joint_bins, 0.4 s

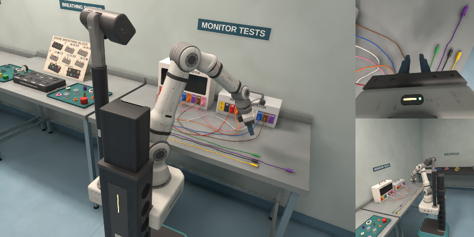R joints 38 11 116 -22 33 46, 440 -350 911, 16 -38 -91, -92 -38 0, 25. Torso joints 351. Base. Camera -748 -417 1557, 82 32 -47, 40 -91 7

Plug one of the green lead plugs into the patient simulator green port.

148 136 134 105 128 183 58 128 128 128 128
